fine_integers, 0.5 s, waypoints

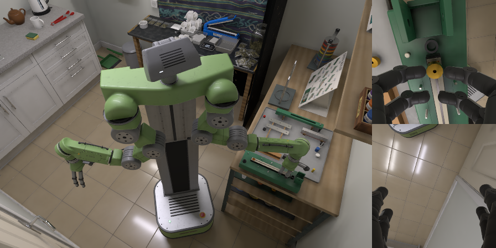R 21 -514 143, 0 0 -100, 95 -31 0, 126, tips 18 -74 147, 18 74 147, -18 74 147, -18 -74 147. L 193 580 77, 1 0 -100, 64 -77 1, 21, tips 19 19 130, 18 -18 130, -18 -13 128, -18 14 128. Base. Camera 730 -35 1341, -61 8 -79, 17 98 -4
2097,-51390,14316,25396,18484,37,12610,1842,-7385,14667,1842,7366,14673,-1842,7367,14673,-1842,-7368,14672,19258,57962,7712,29468,10749,89,2144,1861,1948,13002,1842,-1796,13035,-1842,-1279,12798,-1842,1364,12828,0,0,0

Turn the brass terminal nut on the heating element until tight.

2110,-51353,14334,25393,18481,30,12610,1842,-7381,14669,1842,7362,14675,-1842,7362,14675,-1842,-7362,14675,20481,57281,7729,23243,21120,89,1438,1809,1480,12906,1842,-1487,12844,-1842,-1359,12882,-1842,1393,12891,-1,0,0
